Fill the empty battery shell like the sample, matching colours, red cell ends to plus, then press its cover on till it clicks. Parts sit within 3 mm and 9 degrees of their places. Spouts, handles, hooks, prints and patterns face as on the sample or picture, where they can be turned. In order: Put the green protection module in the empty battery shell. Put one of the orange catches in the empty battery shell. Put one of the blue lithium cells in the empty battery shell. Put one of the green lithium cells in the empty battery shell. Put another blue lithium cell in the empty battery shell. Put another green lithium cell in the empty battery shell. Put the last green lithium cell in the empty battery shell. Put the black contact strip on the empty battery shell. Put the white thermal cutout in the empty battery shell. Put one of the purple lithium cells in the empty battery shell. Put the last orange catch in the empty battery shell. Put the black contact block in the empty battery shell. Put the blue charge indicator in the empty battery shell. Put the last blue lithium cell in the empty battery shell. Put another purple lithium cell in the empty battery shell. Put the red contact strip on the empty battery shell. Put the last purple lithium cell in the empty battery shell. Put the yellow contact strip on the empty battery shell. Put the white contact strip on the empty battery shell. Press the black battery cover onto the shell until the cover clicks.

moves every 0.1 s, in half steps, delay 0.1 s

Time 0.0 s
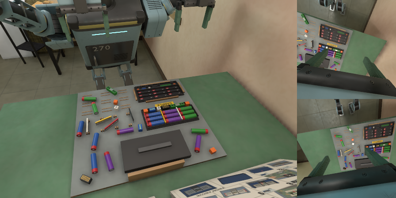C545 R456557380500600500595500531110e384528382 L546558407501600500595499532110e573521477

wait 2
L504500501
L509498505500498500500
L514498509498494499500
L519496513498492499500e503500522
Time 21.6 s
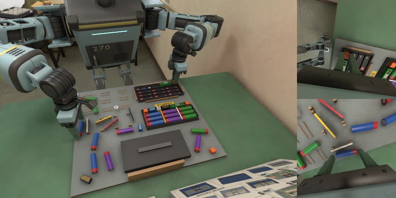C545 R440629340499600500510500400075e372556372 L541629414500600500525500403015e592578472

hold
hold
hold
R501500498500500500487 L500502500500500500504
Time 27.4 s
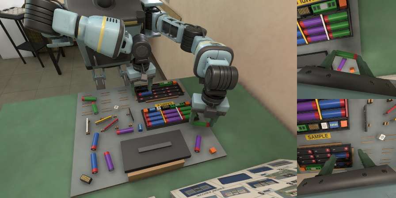C545 R497620381500600499409500458069e425542382 L556621343501600500598499479064e554573419

R428496398500438500500 L480496569500594500500e573500558
R425500393500436500500 L475502578500604500500e567506557
R425500393500434500500 L474500580500608500500e559506561
R423500392500432500500 L474500580500608500500e550504556
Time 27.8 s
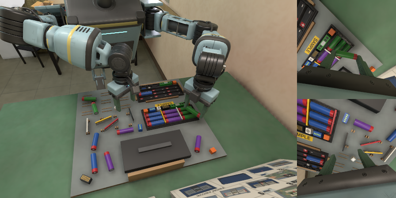C545 R481619359500600500437500422069e409547374 L551620358501600499562499421064e570572431

R423502392497432501500 L476500581502608501500e543504553
R425508395497436501500 L475502582503610499500e540506554
R431508400500440500500 L474498580500610500500e535504551
R443520421500450500500 L475504582502608501500e531506549
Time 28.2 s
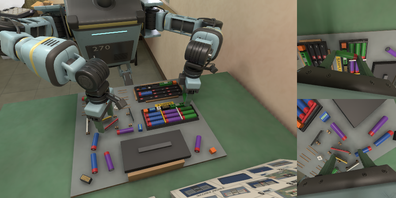C545 R465620337500600500480500402069e397553370 L546620375501600499487499401064e580573443

R462518444498464499500 L477500579502608501500e528502548
R480512472499480502500 L477502579503606499500e521502541
R493506489499492502500 L476508574503602499500e518506538
R501502498 L481512561502582501500e517506536
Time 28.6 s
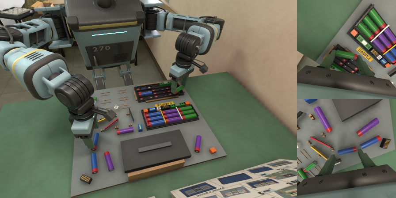C545 R457623327499600500503500400069e394558369 L541620392501600499420500440064e586574453

R500502500 L486518546502560501500
L493512525502536501500
L497504509500516500500
L499502502
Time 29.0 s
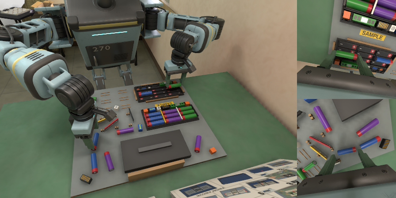C545 R457624327499600500503500400069e394558369 L538623400500600500403500475064e588575459

hold
hold
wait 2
R498506499 L497510501
R498512499 L497518501501500503500
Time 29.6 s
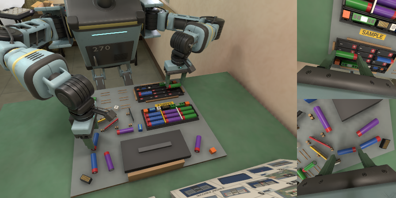C545 R457624327499600500503500400069e394558369 L538623401501600500403500475064e588575459

R499518497 L500522500
R501520498 L502520501
R500520500 L500518500
R499516502 L500512500
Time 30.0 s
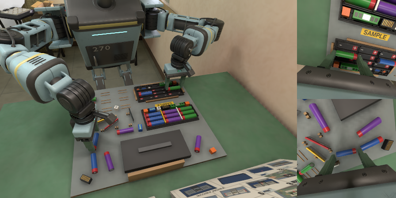C545 R457628326499600500503500400069e394560368 L538628401499600500403500475064e588577459

R500510500 L500508500
R500506500 L500504500
L500502500
hold
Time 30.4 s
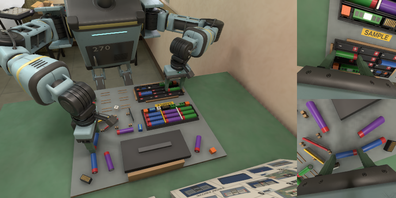C545 R457630327499600500503500400069e394561368 L538629401499600500403500475064e588578459

hold
R500500500501500498493 L500502500500500500505
hold
hold
L500500500
